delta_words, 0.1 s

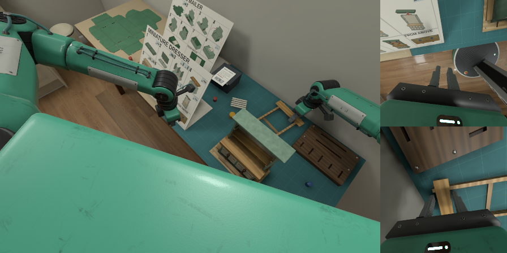R 512 732 434, 0 100 1, -85 0 -52, 46. L -75 608 345, 0 100 0, 37 0 -93, 18. Base. Camera 755, 0 89 46, 100 0 0

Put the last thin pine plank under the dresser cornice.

R right 0 close 40 L right 0
